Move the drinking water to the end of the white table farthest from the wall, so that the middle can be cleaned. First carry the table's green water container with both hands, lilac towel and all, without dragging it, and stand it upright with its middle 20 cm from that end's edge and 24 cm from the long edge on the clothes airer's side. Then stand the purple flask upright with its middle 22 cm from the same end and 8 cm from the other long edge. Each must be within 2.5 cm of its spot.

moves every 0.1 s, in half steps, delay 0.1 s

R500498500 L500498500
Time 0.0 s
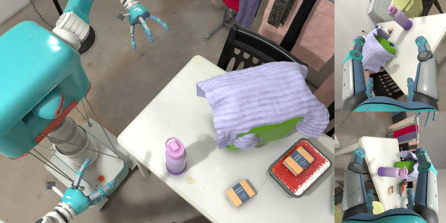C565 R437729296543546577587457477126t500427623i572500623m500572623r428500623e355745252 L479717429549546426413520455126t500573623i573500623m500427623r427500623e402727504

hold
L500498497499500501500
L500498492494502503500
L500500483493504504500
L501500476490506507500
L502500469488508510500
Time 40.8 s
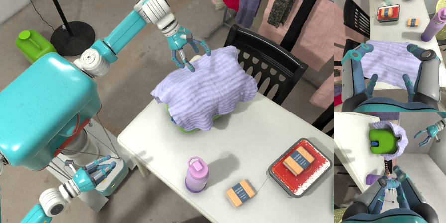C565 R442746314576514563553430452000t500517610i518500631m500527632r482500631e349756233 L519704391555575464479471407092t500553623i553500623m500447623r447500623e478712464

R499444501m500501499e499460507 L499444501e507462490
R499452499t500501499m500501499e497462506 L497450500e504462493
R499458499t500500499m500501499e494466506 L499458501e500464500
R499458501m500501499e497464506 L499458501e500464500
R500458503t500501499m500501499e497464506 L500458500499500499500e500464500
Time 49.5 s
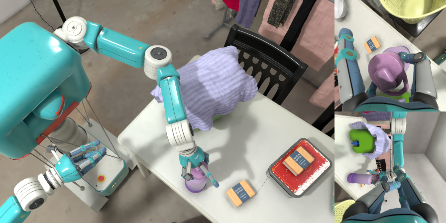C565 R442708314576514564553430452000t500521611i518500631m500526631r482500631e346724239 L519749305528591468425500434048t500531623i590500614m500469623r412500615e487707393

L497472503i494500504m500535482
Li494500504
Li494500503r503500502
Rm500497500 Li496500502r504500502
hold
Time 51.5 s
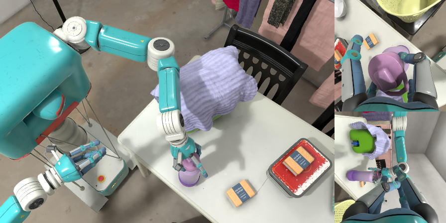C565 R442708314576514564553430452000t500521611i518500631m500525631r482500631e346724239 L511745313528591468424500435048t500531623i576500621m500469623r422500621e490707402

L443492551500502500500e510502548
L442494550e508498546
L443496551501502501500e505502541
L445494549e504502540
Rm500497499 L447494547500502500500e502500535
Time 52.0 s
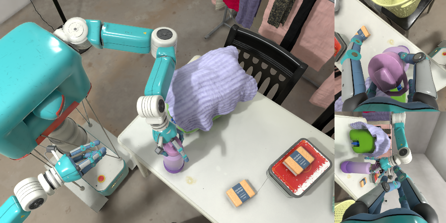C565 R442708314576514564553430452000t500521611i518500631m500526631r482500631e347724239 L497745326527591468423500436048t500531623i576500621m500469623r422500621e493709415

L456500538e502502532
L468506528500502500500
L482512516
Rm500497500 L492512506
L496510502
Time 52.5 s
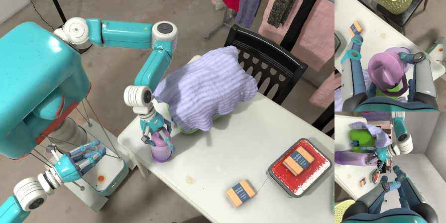C565 R442708314576514564553430452000t500521611i518500631m500525631r482500631e346724239 L487747335527590467422500437048t500531623i576500621m500469623r422500621e493710422

L496504502
L497502503
L499500501
Rm500497499 L499498501
hold
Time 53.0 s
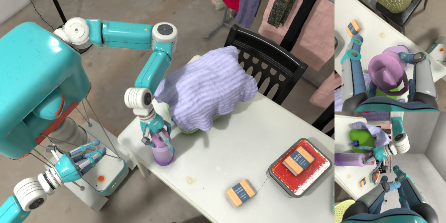C565 R442708314576514564553430452000t500521611i518500631m500526631r482500631e346724239 L487750335527590467422500437048t500531623i576500621m500469623r422500621e493712422

Rt500500499
Rt500501499
Rm500497500 L499498501t500483494m500525490
Lt500493498m500510497
L497498503t500501500m500499500
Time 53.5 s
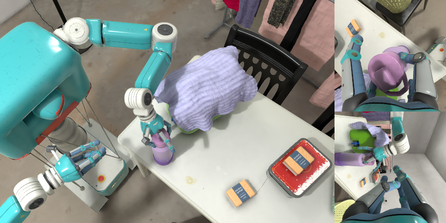C565 R442708314576514564553430452000t500521611i518500631m500525631r482500631e346724239 L487751335527590467422500437048t500531623i576500621m500469623r422500621e493712422

Lt500502500m500498500
Lt500503500m500497500
Rt500501499m500497499 Lt500503500m500496500
Lt500511500i509500495m500488500r491500495
Lt500520500i512500494m500481500r487500491
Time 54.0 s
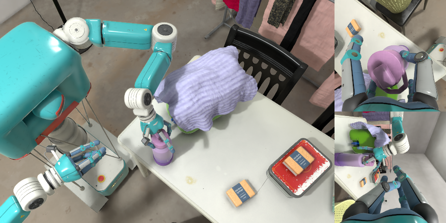C565 R442708314576514564553430452000t500521611i518500631m500525631r482500631e346724239 L487751335527590467422500437056t500535623i576500621m500465623r422500621e493712422

Lt500527500i515500491m500475500r486500491
Rm500497500 Lt500526500i512500492m500473500
L497490503t500517500i508500493m500479500r493500494
L496476504t500509500i505500496
Rm500497500 L492456506t500504500i503500497m500495500r497500497
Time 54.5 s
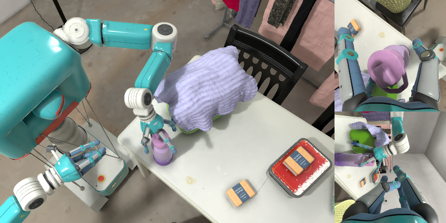C565 R442708314576514564553430452000t500521611i518500631m500526631r482500631e346724239 L487750336527591467422500437123t500569624i593500611m500432624r407500611e493712423

Rm500497499 L489436509m500498500
L489426512
L489424512
L490434510i502500498
L492448509i502500498
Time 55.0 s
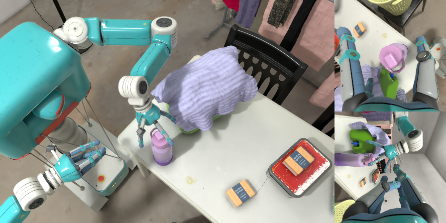C565 R442708314576514564553430452000t500521611i518500631m500525631r482500631e346724239 L485734338527590467422500437126t500573624i593500612m500427623r404500609e493703422

Rm500497500 L496468507i502500498
L497486503i504500496
hold
Rm500497500
hold
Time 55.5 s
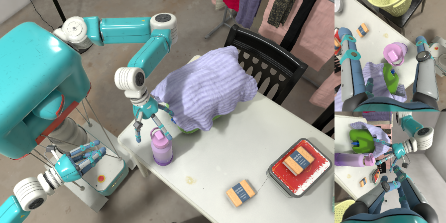C565 R442708314576514564553430452000t500521611i518500631m500526632r482500631e346724239 L484727339527591467422500437126t500573624i592500612m500427623r404500609e493699422

hold
Rm500497499
L500500500
Li502500498
hold
Rm500497500
Li502500498
hold
Rm500497499
Li504500497
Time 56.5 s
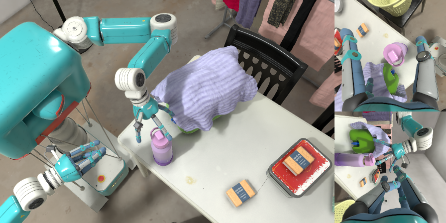C565 R442708314576514563553430452000t500521611i518500631m500526631r482500631e346724239 L484728339527591467422500437126t500573624i590500614m500427623r404500609e493699422

hold
hold
Rm500497500 Li503500497
Li503500497
Li503500497
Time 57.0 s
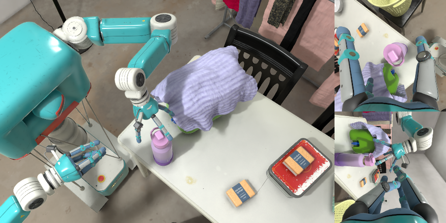C565 R442708314576514563553430452000t500521611i518500631m500525631r482500631e346724239 L484728339527591467422500437126t500573624i593500611m500427623r404500609e493699422

hold
hold
Rm500497499
hold
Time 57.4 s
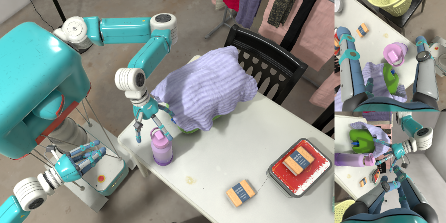C565 R442708314576514563553430452000t500521611i518500631m500526631r482500631e346724239 L484728339527591467422500437126t500573624i593500611m500427623r404500609e493699422

hold
hold
Rm500497500
hold
hold
hold
hold
Rm500497499
hold
hold
hold
Rm500497500
hold
hold
Rm500497500
Li503500497
hold
Rm500497499
Rm500498499
Rt500501499m500498499
Rm500497499
Rt500501499
Rm500497500
Rm500497500
hold
hold
hold
hold
hold
hold
hold
hold
hold
hold
hold
hold
hold
hold
hold
hold
Rm500497499
hold
hold
hold
Rm500497500
hold
hold
Rm500497500
hold
Rm500497499
Rm500497499
hold
Rm500497499 Li503500497
Rm500497500
hold
hold
hold
Rm500497499
hold
hold
hold
Rm500497500
hold
hold
hold
Rm500497499
hold
hold
hold
Rm500497500
hold
hold
hold
Rm500497499
hold
hold
hold
Rm500497500
hold
hold
hold
Li503500497
Rm500497499
hold
hold
hold
Rm500497500
hold
hold
hold
Rm500497499
hold
hold
hold
Rm500497500
hold
hold
hold
hold
Rm500497499
hold
hold
hold
Rm500497500
hold
hold
Rm500497500
hold
hold
Rm500497499
Rm500498499
Rm500498499
Rm500497499
hold
Rm500497500
Rm500497500
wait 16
Rm500497499
hold
hold
hold
Rm500497500
done
